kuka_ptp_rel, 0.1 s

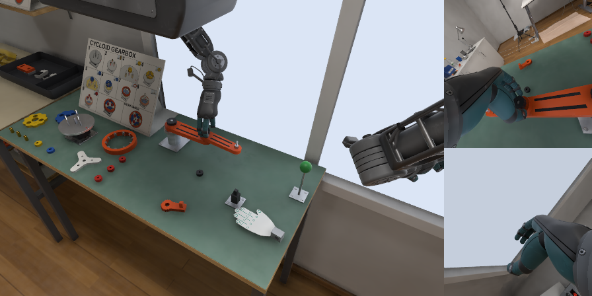R joints 21 89 -104 119 -48 -86 151, 253 -520 1102, 47 -32 -82, 68 -46 57, 55, tips 15 12 124, 24 82 125, 6 81 125, -10 41 66. L joints 63 18 -130 76 -58 46 61, 283 91 922, 0 0 -100, 91 42 0, 31, tips 16 -24 124, 24 -70 125, 6 -69 125, -10 -43 56. Torso joints 683. Base. Camera -370 -406 1555, 63 41 -66, 55 -84 0

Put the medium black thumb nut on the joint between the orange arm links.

R: GRIP(54.2)
L: PTP_REL {A1 -0.35, A2 3.05, A3 -0.06, A4 2.96, A5 0.99, A6 -7.47, A7 6.83}
L: GRIP(30.0)
